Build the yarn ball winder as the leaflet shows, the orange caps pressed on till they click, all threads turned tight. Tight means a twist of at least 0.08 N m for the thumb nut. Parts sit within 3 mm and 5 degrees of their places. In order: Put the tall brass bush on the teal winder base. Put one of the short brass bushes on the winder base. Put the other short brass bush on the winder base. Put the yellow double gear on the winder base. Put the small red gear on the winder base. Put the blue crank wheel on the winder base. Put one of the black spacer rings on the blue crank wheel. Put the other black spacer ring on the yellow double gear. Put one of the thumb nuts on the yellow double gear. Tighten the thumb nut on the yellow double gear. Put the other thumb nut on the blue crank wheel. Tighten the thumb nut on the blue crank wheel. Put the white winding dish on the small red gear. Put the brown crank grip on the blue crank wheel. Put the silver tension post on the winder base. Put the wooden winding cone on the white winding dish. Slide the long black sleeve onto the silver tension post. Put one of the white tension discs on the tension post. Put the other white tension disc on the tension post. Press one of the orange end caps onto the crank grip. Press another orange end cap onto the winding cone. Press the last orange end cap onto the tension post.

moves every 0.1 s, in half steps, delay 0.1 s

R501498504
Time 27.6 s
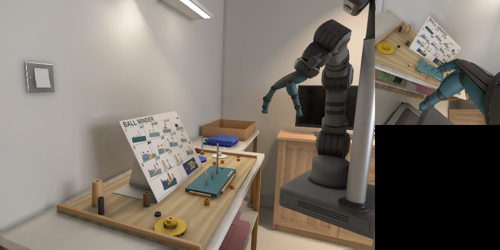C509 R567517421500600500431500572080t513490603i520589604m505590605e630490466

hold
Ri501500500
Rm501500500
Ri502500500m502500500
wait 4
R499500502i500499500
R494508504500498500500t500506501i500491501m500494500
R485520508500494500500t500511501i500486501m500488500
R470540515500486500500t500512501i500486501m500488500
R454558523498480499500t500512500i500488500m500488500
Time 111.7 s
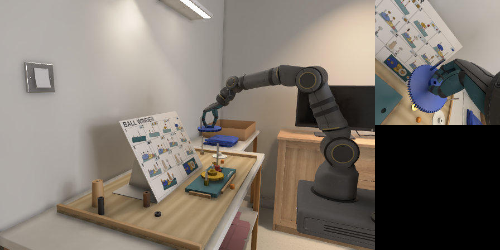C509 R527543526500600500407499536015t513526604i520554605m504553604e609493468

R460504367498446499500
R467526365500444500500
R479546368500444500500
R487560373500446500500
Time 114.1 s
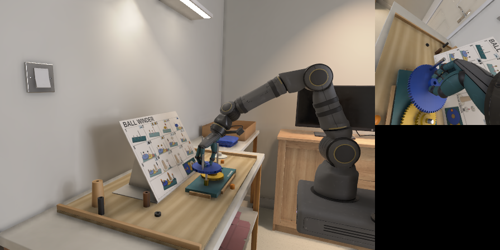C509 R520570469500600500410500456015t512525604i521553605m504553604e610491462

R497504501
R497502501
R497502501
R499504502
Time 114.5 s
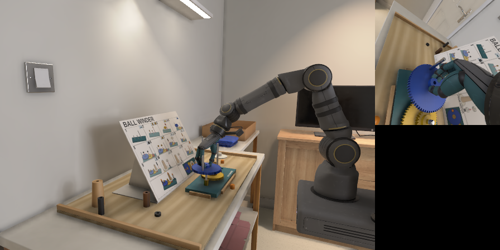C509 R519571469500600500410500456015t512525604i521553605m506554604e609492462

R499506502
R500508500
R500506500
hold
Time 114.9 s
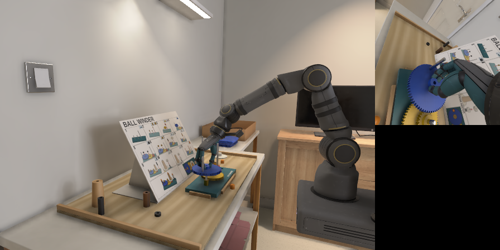C509 R519572469500600500410500456015t512525604i521553605m506554604e609492462

hold
Rt504519493
hold
hold
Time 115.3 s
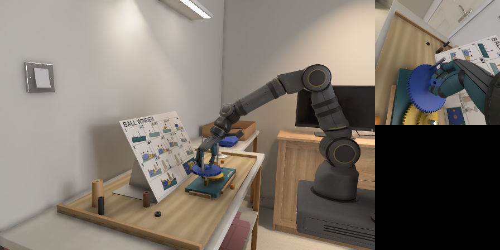C509 R519573469500600500410500456015t513525604i521553605m506554604e609492462

R499508502495502496500
R499520504491506495500e482506498
R499534504
R499540502
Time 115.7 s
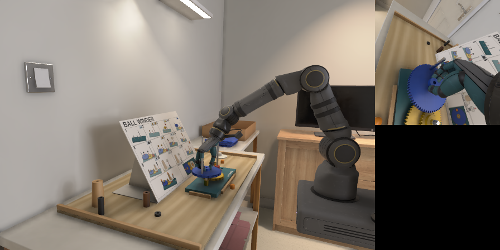C509 R519575469502600497409501458015t513525604i521553605m506554604e607492462

R499536502
R499526502
R499514502
hold
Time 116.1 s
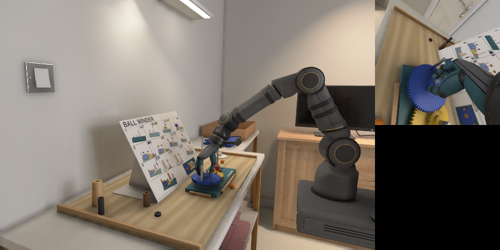C509 R519581469502600496409500458015t514525604i521553605m506553604e604494462

hold
Rt502514495i498492497m499494498
Rt500505499i499497499m500498499
Rt500499500i500501500m500501500
Rt500499500i500501500m500502500
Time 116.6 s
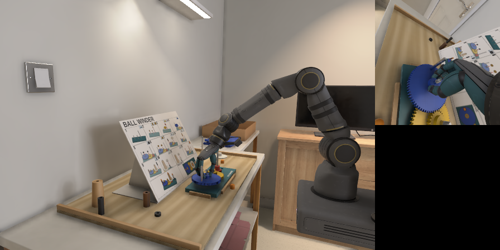C509 R519581469502600496409500458017t514524604i521554605m506554604e604494463

Rt500498500i500502500m500502500
Rt500498500i500502500m500503500
Rt500494500i500506500m500506500
Rt499491500i500509500m500506500
Rt499490500i499510500m500505501
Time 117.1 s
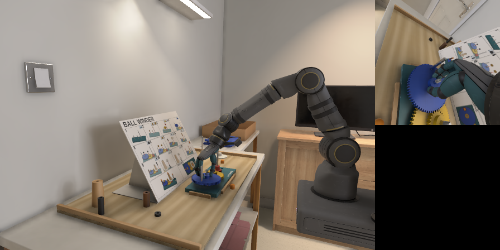C509 R519581469502600496409500458025t514521604i521558605m506559604e604494463

Rt499492500i499508500m500503501
Rm500503501
Ri500499500
R500498500t500502500i500500501m500502501
R500488500t501511499i500496500m500498500
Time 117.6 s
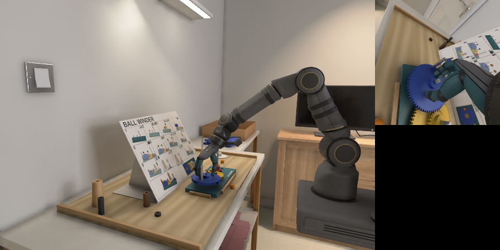C509 R519581469502600496409500458040t512512604i520567605m506561604e604494463

R500474500t501520497i499493499m500494498
R499452502t502522495i499490498m499491497
R499434502498500499500t500494501i500500501m500504501
R500424500498504499500t499487503
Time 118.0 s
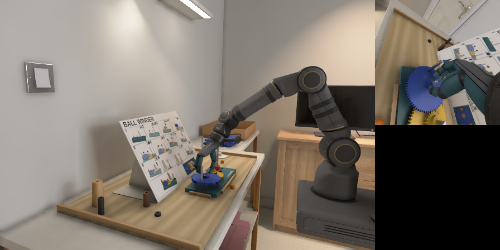C509 R519577469502600496409500458017t514528602i519560604m505556603e606493462

R500422500498506499500t499485503
R499436502497510501500
R499454502497512501500t500498500
R499476502
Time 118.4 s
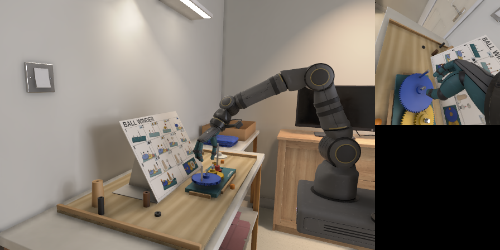C509 R519564469502600495408500462034t513516604i519563606m505563605e611491461

hold
hold
hold
B503503500
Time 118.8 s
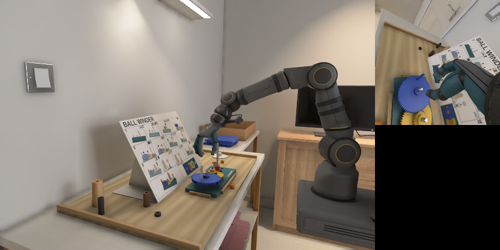C509 R519561469501600495406499465035t513515604i519563606m505563605e613490460

B510511500
R498500499 B521521500
B531531500
B537538500
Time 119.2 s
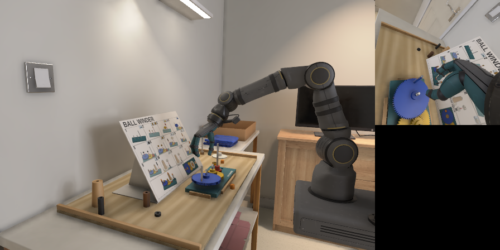C509 R514560467501600494406499465035t513515604i519563606m505563605e607490458

B540541500
B539539500
B535534500
B527527499
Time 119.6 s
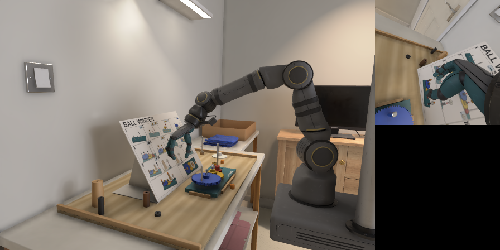C509 R492561458502600495406500465035t513515604i519563606m505563605e586490450

R503498503 B517517499
hold
hold
hold
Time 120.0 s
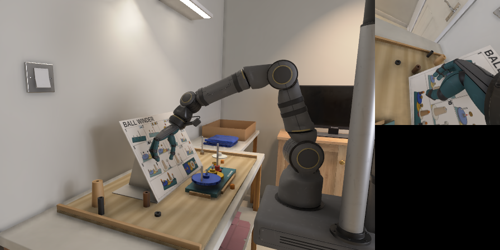C509 R481561455502600495406500465035t513515604i519563606m505563605e575490446

hold
hold
hold
R499488502t500501500i501499499m500499500
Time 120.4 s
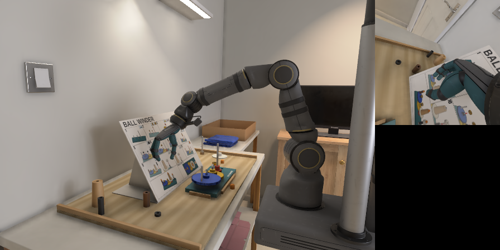C509 R482561455501600495406499465035t513515604i519563606m505563605e575490446

R499472502t500504500i500497499m500498500
R496444505t500501500i500499500
R492422510500502500500t500504500i500498500m500498500
R475404530497514501500t500499500i500501500m500500501
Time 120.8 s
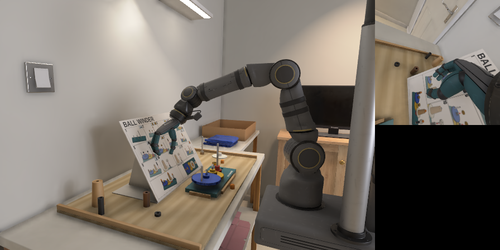C509 R481554456501600495406499465031t513518604i520561605m505562605e576490446

R458400549494526504500m500501500
R444402566494534506500m500501500
R435408573494538506500
R430416578493544508500
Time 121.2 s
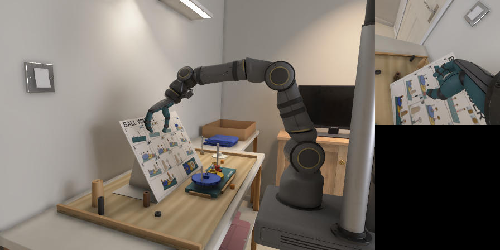C509 R473536464498600492402496481032t513517604i520562605m505562605e573491447

R425424578492552510500
R423436573494562513500
R422450569495570515500
R424478563494572517500
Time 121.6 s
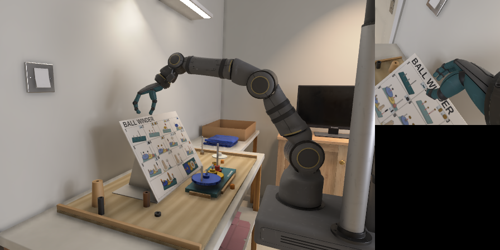C509 R459522478489599489402491516033t513517604i520562605m505562605e561497451

R428508564496570518500
R434546566497554514500
R441576569501536511500
R451588566500522506500
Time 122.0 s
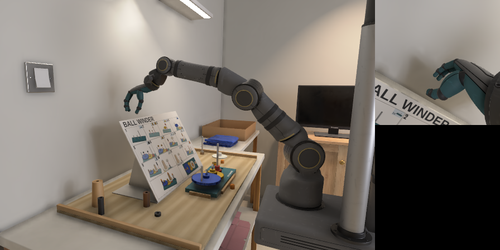C509 R446525490477597494417484553033t513517604i520562605m505562605e550506451

R462582557501516504500
R475564538501510504500
R486542523
R495520509501502503500
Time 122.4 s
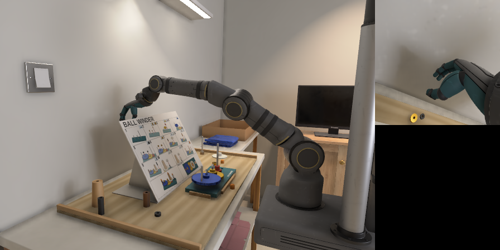C509 R439539499474596496423482561033t513517604i520562605m505562605e543514455

hold
hold
hold
R501500503
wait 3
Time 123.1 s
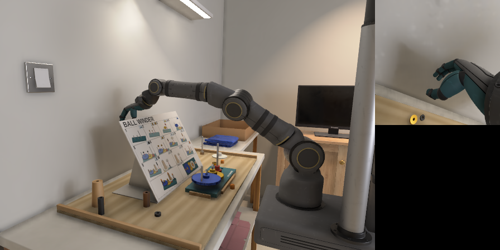C509 R439541500473596497423481561033t513517604i520562605m505562605e543515455

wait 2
R502486501
R503470497
R516446484500494500500
R530428466499486497500
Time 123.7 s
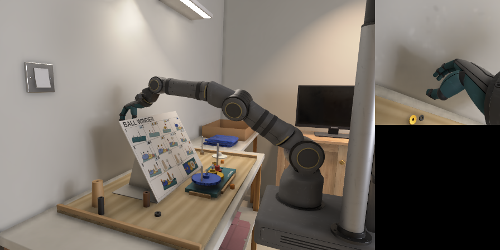C509 R439538499473596497423481561033t513517604i520562605m505562605e543515455

R551416443501476496500
R565416427502470494500
R575430409502464494500
R575452401502460494500
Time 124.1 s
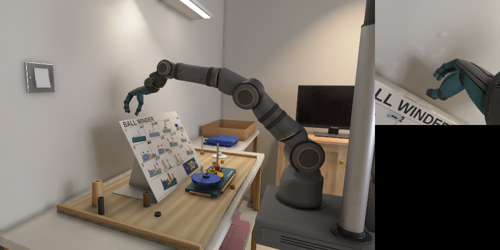C509 R448523488476597494414482548033t513517604i520562605m505562605e551505452

R569494394504446493500
R560534396507434492500
R547572404509428492500
R538594411510430495500
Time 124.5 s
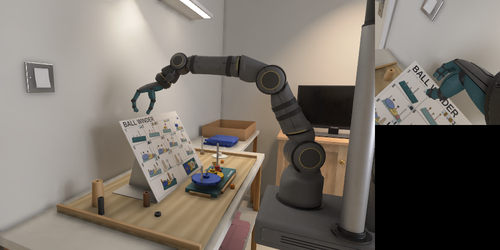C509 R461523469483598490402484515033t513517604i520562605m505562605e567494447

R532608416510434495500
R530612417508436494500
R530612417508436494500e489504494
R529612419508436494500
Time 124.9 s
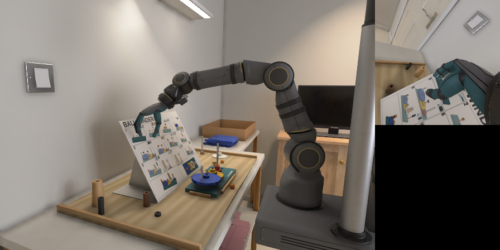C509 R468543453490599491405488472033t513517604i520562605m505562605e572492447

R530610417510436495500
R529610419510436495500
R529610419510436495500
R529608419508438496500
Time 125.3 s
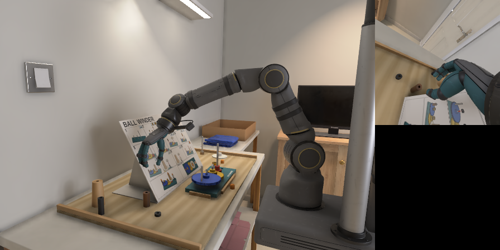C509 R473564438496600495424493435033t513517604i520562605m505562605e567493446

R527600425508442496500
R524588434508450496500
R518566451505462497500
R513542468503476499500
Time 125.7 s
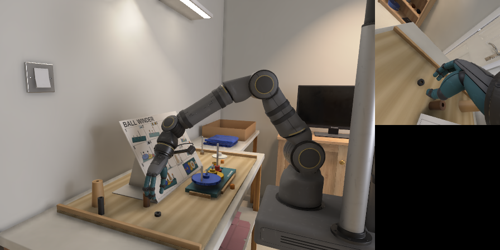C509 R478582424499600499452499412033t513517604i520562605m505562605e559498445

R507520485
R503506497500496500500
hold
R499498502
hold
